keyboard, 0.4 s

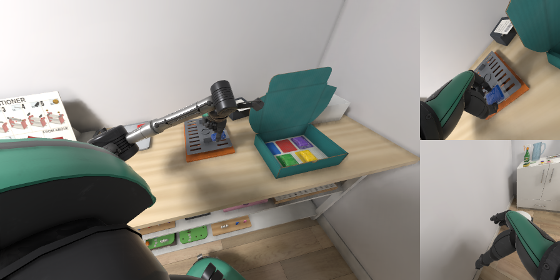R 503 372 -100, 71 64 28, 36 1 -93, 96, tips 15 -12 123, 21 106 124, 4 106 125, -13 107 122, -28 104 102. L -3 349 413, -13 99 -3, 12 -1 -99, 16, tips 15 -24 124, 15 -67 125, 6 -44 73, -10 -41 65, -21 -39 59. Base. Head 38 36. Camera 472, -6 67 74, 100 8 0

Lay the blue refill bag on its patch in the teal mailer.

L> d91 f4 s13 x3
